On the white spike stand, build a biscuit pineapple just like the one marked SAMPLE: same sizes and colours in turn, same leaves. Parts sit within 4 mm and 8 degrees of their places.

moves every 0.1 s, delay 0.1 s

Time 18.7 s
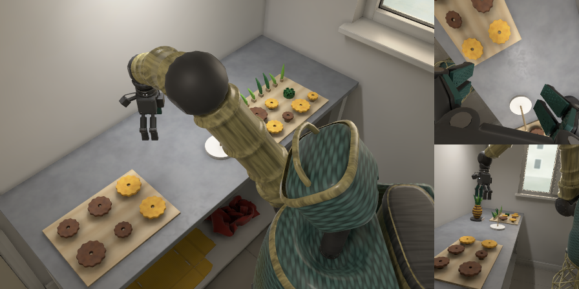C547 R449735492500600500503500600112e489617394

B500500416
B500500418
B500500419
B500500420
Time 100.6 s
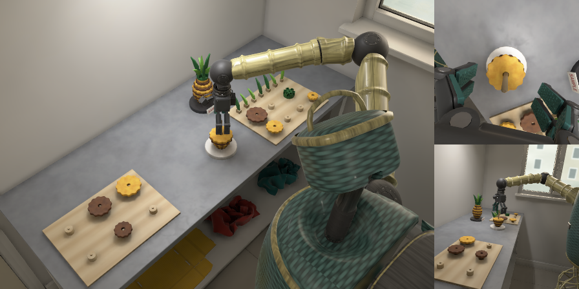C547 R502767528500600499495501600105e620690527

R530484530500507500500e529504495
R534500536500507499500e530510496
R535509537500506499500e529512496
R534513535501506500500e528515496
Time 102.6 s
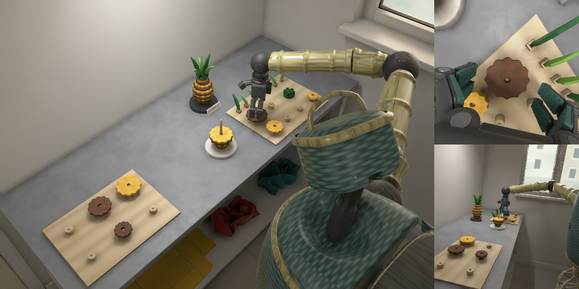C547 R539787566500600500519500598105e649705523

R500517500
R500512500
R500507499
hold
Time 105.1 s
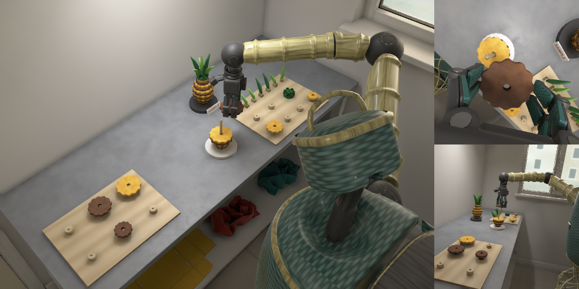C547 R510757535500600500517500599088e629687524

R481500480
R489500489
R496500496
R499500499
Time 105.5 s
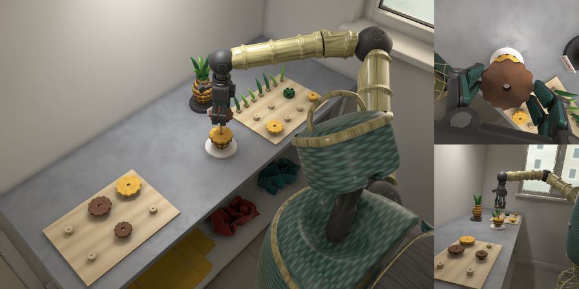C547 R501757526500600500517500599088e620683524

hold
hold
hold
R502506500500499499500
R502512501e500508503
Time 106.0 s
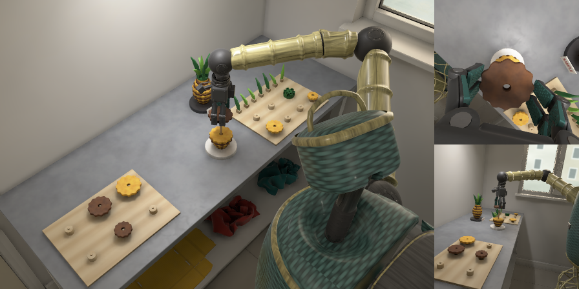C547 R501757526500600500517501599088e620683525

R501514501
R501513500
R500514499
R499517499
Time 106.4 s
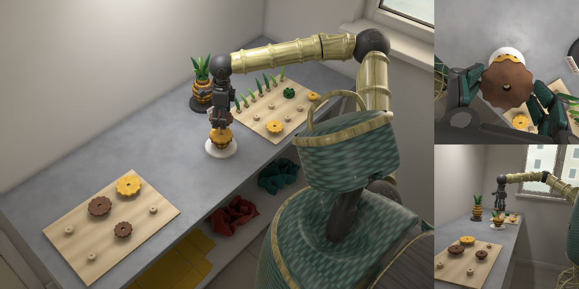C547 R502763527501600499516501599088e620686526

R500525500
R500529500e497513505
R500526499
R500521499
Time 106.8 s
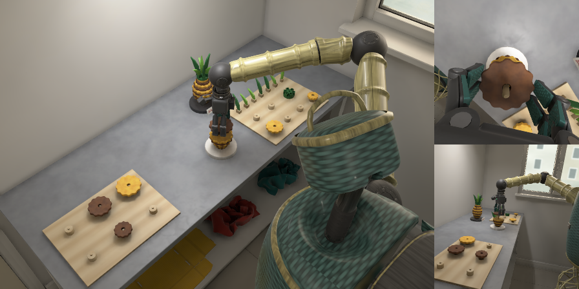C547 R501773527501600499516500599088e618690527

R500515500
R500511500
hold
R500501500
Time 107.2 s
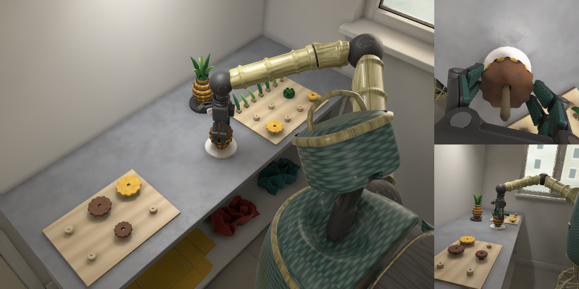C547 R501781527501600499516501599088e617692528

hold
hold
R500499499500500500517
hold
hold
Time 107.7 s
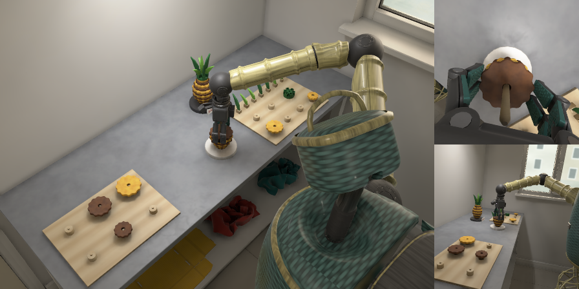C547 R502781527501600499516501599092e617692528

hold
R500495500
R500487500
R494479496e498494498
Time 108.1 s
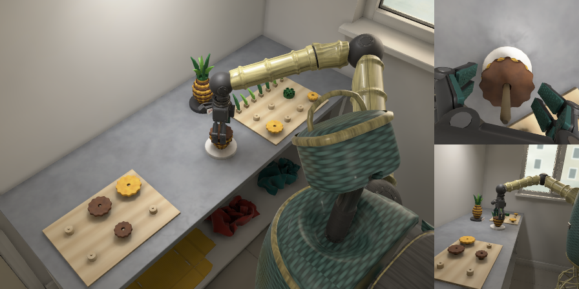C547 R502780527501600499516501599105e617692528

R485473490e489490498
R474479483500499499500e475488499
R462491475e461488500
R455501471500499500500e452491499
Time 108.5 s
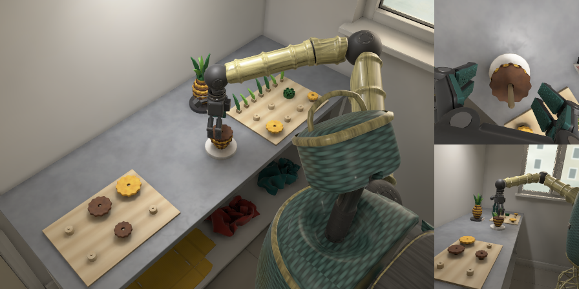C547 R496770523500600499516501599105e612688527

R453504471e451494498
R454503470500499501500e450496496
R455503470e451495494
R454503469500499500500e450498493
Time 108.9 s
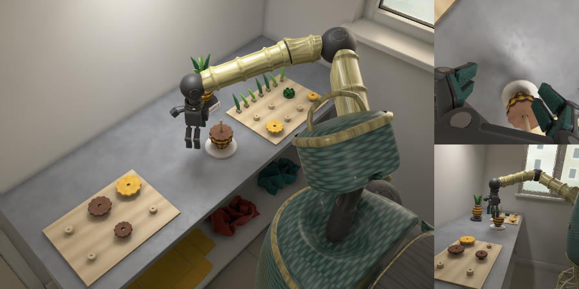C547 R476771510501600500515500599105e590685526

R454503470500499500500e450499491
R454504470500498501500e451500489
R454503470e452501487
R455503471e454503486
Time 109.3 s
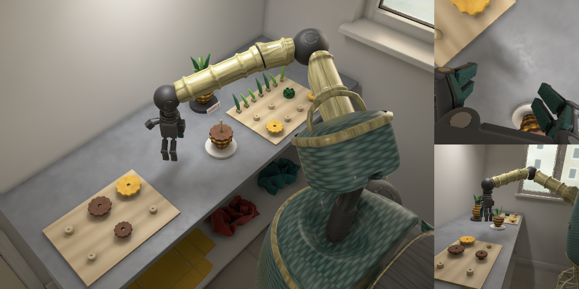C547 R455773497501600500513500599105e568684522

R455503471500499501500e454504484
R456505471e454505482
R457506472e456506481
R460510474500499501500e459508481
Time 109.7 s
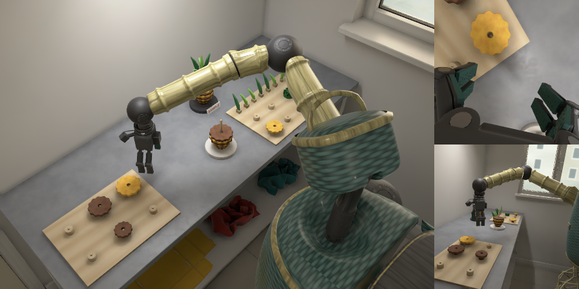C547 R435775485501600500511500599105e547685515

R464515477e463512483
R471516482e471512486
R481513489e481510491
R490509494
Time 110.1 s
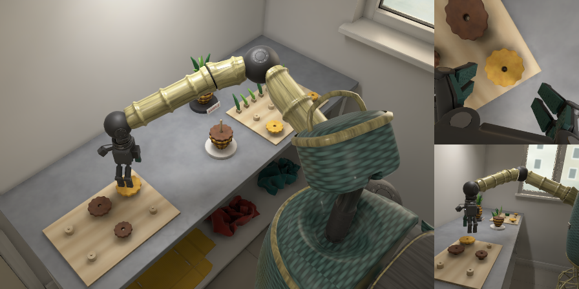C547 R420780474501600499510500599105e530690507

R496504498
hold
hold
hold
hold
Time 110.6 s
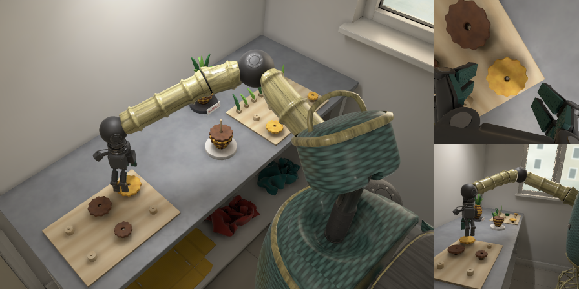C547 R417783473500600500510500599105e527692506

hold
R501500501
hold
hold
hold
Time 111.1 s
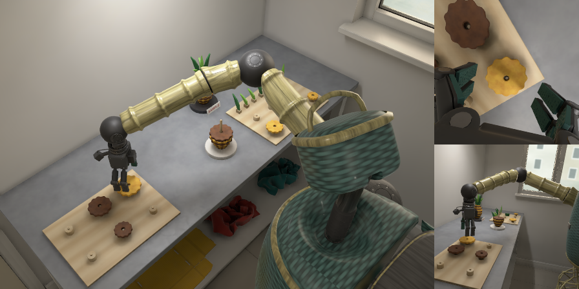C547 R417783473500600500510500599105e528692506

R501506500500499500500
R501513500500498500500
R501519499
R500520499500499500500e497512502
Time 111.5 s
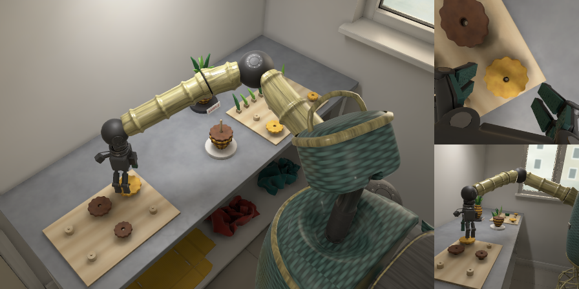C547 R417786473500600500509500600105e527693506

R500518499
R500513500
R500507500
hold
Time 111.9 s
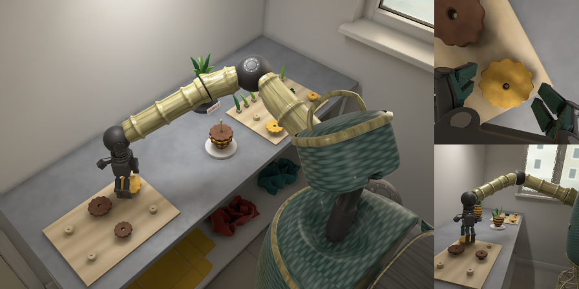C547 R417793473500600500508500600105e526697506

hold
hold
R500499499500500500481
hold
hold
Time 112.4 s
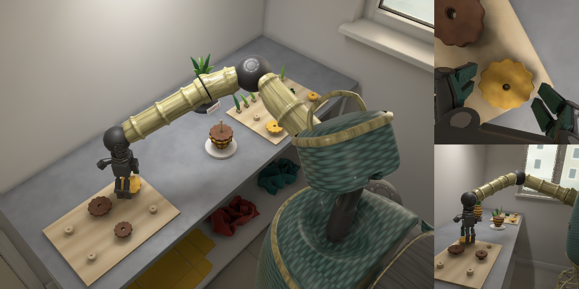C547 R417794473500600500508500600100e526697506

hold
R500496500
R500489500
R504479502e508492503
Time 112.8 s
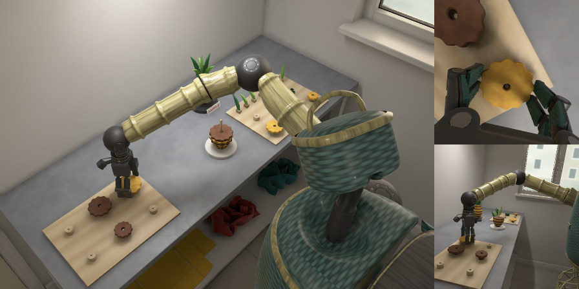C547 R417792473500600500508500600089e526697506

R511471507500498500500
R521470514
R532475521500498500500e535484516
R539481525500497500500e540488519
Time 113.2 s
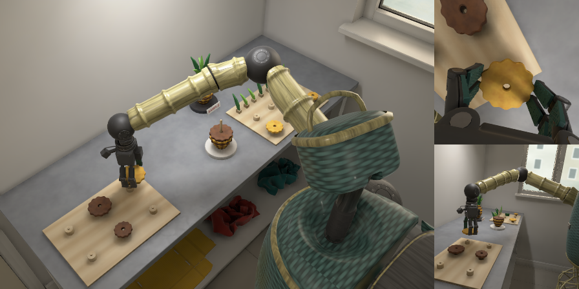C547 R424781477499600500506500600089e533690509

R540482526500497499500e543489519
R540482525500498499500e543490517
R541482526500498499500e545491515
R541482527500497499500e546492514
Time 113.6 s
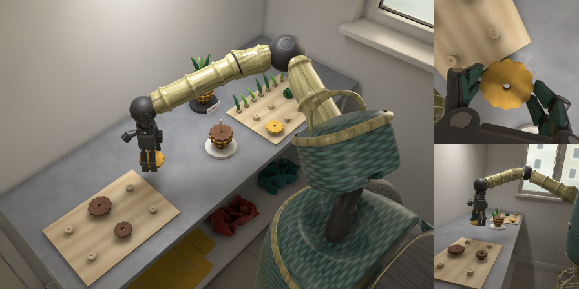C547 R441773488499600500502500600089e551685517

R541482527500497499500e546493512
R540482526500498499500e546493510
R540482526500498499500e546495509
R540482526500497499500e547497508
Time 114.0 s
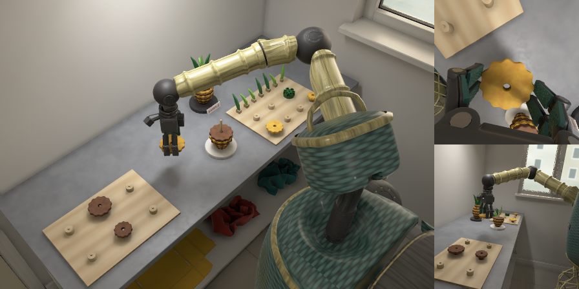C547 R459765500500600500498500600089e572682522

R540483526500497500500e546498506
R540485526500498500500e545500504
R539488525500498499500e543501503
R539491525500498499500e541504502
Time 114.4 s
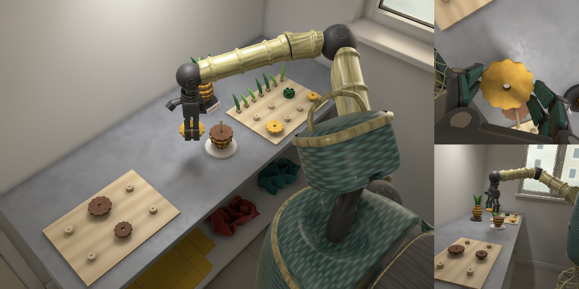C547 R477759511499600499494500600089e593681525

R538494524500498499500e540507502
R536497523
R534500522500499499500
R528501518
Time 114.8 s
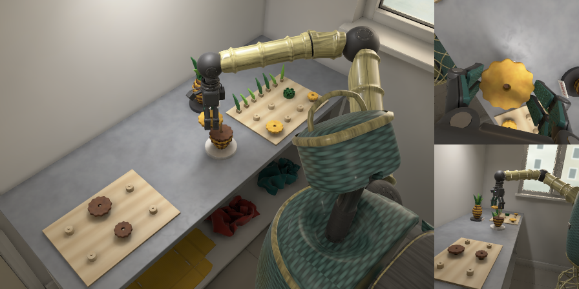C547 R494757522500600499492501600089e611684526

R520500513501499500500e521508500
R511500507e512506500
hold
R500499500
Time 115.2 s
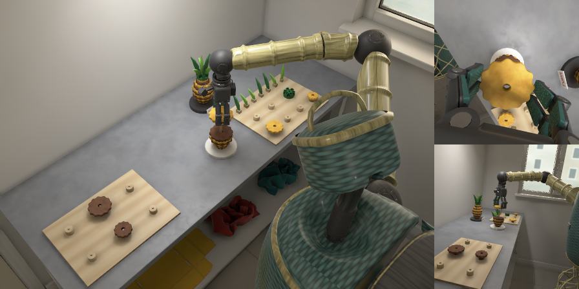C547 R501757526500600500491500600089e621687526

hold
hold
R500508501499500500500
R500515501498500500500
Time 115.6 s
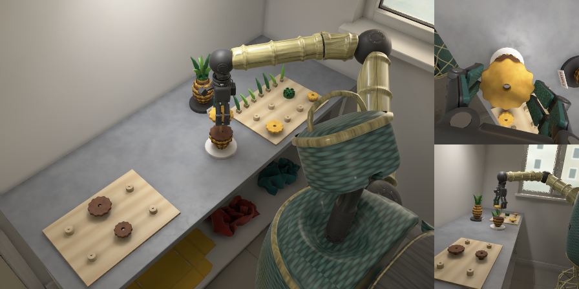C547 R501757526500600500491500600089e621687525

R500516500498500500500
R500515500
R500518499
R500524499e497511504
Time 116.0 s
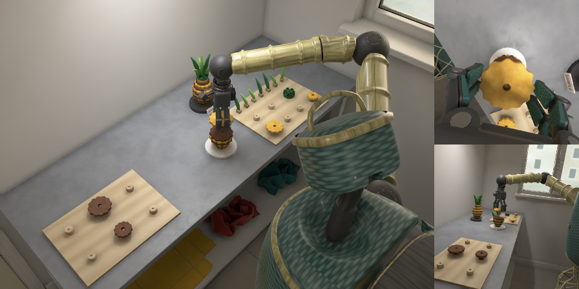C547 R501764527500600497491503600089e620689526

R500527500e497514505
R500526500
R500520500
R500514500
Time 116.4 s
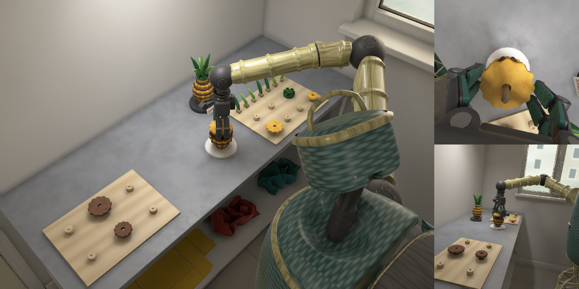C547 R501776527500600497491503600089e619694528

R500506500
hold
hold
R500499500500500500514
hold
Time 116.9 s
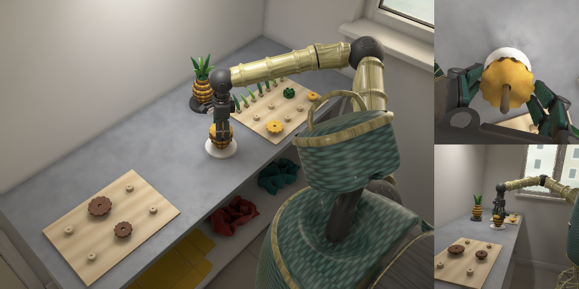C547 R501778527500600498491502600089e619695528

hold
hold
R499495499
R499487499
